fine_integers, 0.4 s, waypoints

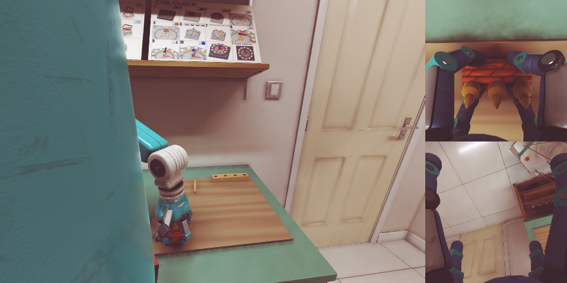R 273 -390 1393, 0 0 -100, 0 100 0, 126, tips 0 -73 123, 72 0 123, 0 72 123, -72 0 123. L 190 391 835, 0 -1 -100, -94 -34 0, 38, tips 0 25 122, 25 0 122, 0 -27 122, -26 0 122. Base. Head 60 16. Camera 123 81 1185, 49 83 -27, 86 -51 0
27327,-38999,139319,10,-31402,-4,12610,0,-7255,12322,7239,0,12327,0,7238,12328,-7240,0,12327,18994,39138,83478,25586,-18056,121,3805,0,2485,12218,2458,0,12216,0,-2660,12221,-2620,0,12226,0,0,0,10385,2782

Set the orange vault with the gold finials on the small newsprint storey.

27330,-39006,139321,10,-31408,-5,12610,0,-7253,12323,7235,0,12329,0,7235,12329,-7235,0,12329,13122,51515,90795,25450,-18281,109,2315,0,1368,11749,850,0,11526,0,-1015,11556,-906,0,11531,2,0,-2,10375,2786
